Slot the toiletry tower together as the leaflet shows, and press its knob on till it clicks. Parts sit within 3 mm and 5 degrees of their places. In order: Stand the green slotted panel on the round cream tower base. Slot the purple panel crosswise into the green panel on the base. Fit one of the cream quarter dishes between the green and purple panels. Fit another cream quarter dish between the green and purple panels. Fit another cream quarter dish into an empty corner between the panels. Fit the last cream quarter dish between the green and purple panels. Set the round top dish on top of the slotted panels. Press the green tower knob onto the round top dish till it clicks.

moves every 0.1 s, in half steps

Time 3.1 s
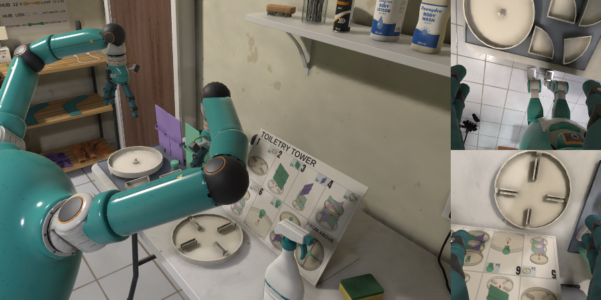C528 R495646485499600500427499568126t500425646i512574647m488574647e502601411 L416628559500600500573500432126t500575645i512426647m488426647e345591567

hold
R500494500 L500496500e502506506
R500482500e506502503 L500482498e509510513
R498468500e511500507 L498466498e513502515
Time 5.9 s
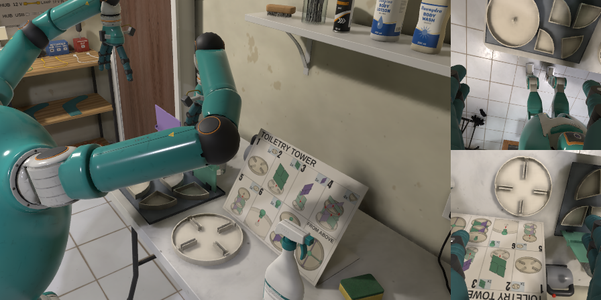C528 R490618491499600500429499570126t500425646i512574647m488574647e497585420 L413599567500600500572501431126t500575645i512426647m488426647e348575577

B508529491
B508532490
B509534490
B509536489
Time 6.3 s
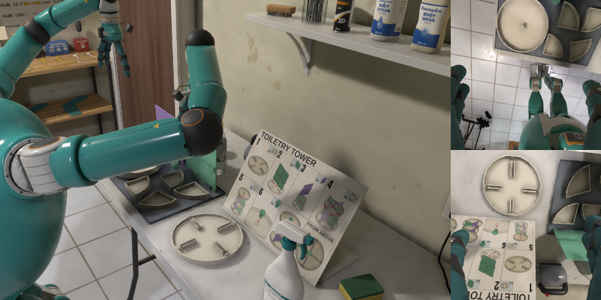C528 R485618499499600500430499572126t500425646i512574647m488574647e489585429 L410599577500600500570501429126t500575645i512426647m488426647e345575589

B510537489
B510538488
B510538488
B510538489
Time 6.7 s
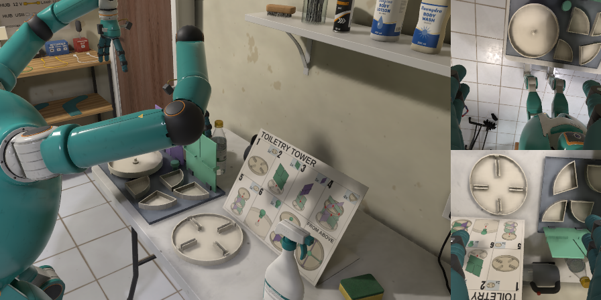C528 R477618510499600500433499574126t500425646i512574647m488574647e480585439 L405599591500600500567501426126t500575645i512426647m488426647e341575604

B510538489
B510537489
B510536489
B509534489
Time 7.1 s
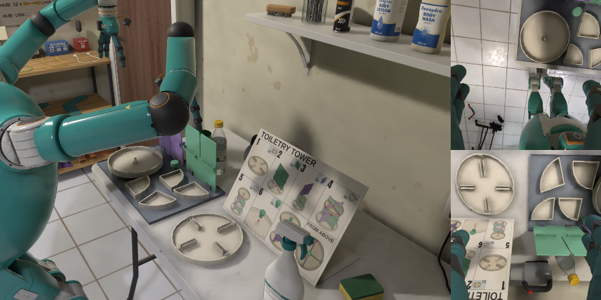C528 R471618521499600501436499577126t500425646i512574647m488574647e471585449 L401599604500600500565501424126t500575645i512426647m488426647e338575619

B508531490
B507528492
B507526493
B506523493
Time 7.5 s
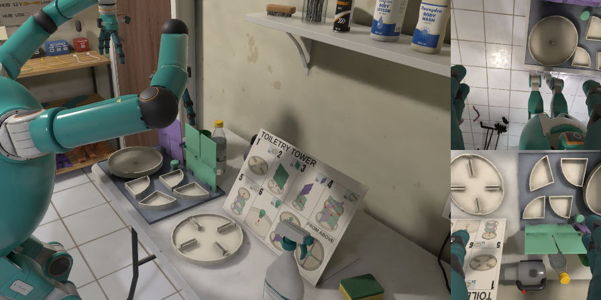C528 R466618529499600501438499578126t500425646i512574647m488574647e464585458 L399599613500600500563500422126t500575645i512426647m488426647e335575631

B505519494
B504515495
B503510497
B501506498
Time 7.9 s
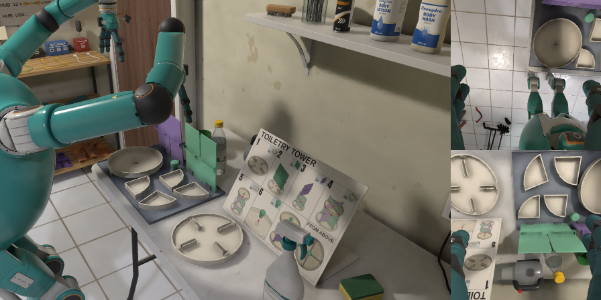C528 R464618533499600500439499579126t500425646i512574647m488574647e461585462 L398599618500600500562500421126t500575645i512426647m488426647e334575637

hold
hold
hold
hold
